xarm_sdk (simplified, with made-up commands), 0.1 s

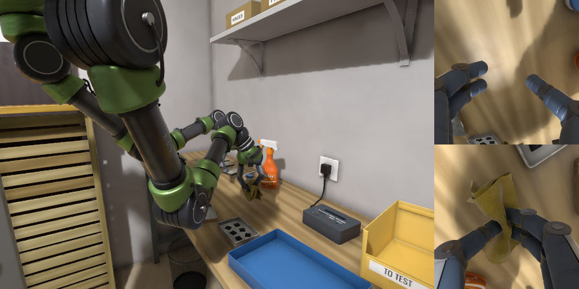R 571 -112 904, 1 0 -100, -68 73 0, 0, tips 0 -12 145, 12 6 147, -12 6 147. L 709 78 897, -6 -9 -99, 74 -68 2, 44, tips 0 31 145, 12 -30 147, -12 -30 147. Camera -73 -571 1237, 70 67 -22, 69 -73 -2
right.set_servo_cartesian([570.7, -111.5, 903.6, -179.9, 0.5, -137.0])
right.set_gripper_position(2)
right.move_thumb(0.0, -11.7, 145.3)
right.move_index(11.5, 5.6, 146.9)
right.move_middle(-11.5, 5.6, 147.4)
left.set_servo_cartesian([708.6, 78.0, 897.0, 179.0, 5.8, 47.4])
left.set_gripper_position(297)
left.move_thumb(0.0, 31.2, 145.4)
left.move_index(11.5, -29.5, 146.7)
left.move_middle(-11.5, -30.2, 146.8)

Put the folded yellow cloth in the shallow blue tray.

right.set_servo_cartesian([531.4, -165.7, 906.9, -180.0, 0.4, -148.5])
right.set_gripper_position(0)
right.move_thumb(0.0, 4.6, 138.1)
right.move_index(11.5, -7.5, 140.6)
right.move_middle(-11.5, -8.3, 140.8)
left.set_servo_cartesian([708.9, 78.1, 896.8, 179.0, 5.8, 47.4])
left.set_gripper_position(296)
left.move_thumb(0.0, 31.7, 145.2)
left.move_index(11.5, -29.4, 146.7)
left.move_middle(-11.5, -30.5, 146.5)
